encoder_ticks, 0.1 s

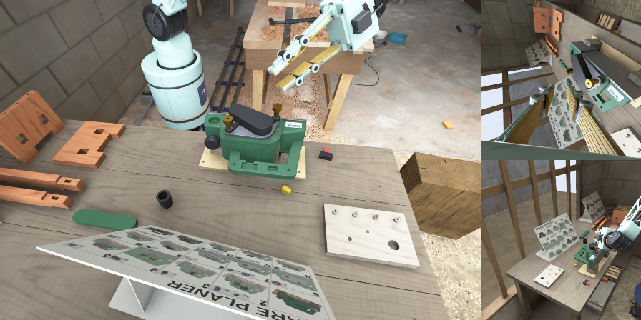R joints 22 37 95 -54 92 67, 543 -504 288, -69 -59 -41, 49 2 -87, 35. Torso joints 18. Camera 535 -1018 582, -13 62 -77, 99 16 -4
2301,2474,3132,1434,3091,2809,35,18

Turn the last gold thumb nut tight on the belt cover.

2313,2450,3135,1471,3042,2594,35,18
